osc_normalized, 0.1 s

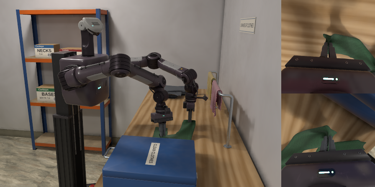R 516 -45 96, 10 -10 -99, -75 -66 0, 3. L 623 218 96, 0 -1 -100, 15 -99 1, 4. Base. Camera 824 -1312 674, -31 91 -26, 95 32 0

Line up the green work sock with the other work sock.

[-0.057, -0.028, 0.021, 0.000, 0.000, 0.000, 0.97, -0.064, -0.023, 0.027, 0.000, 0.000, 0.000, 0.95, 0.000, 0.000, 0.000]
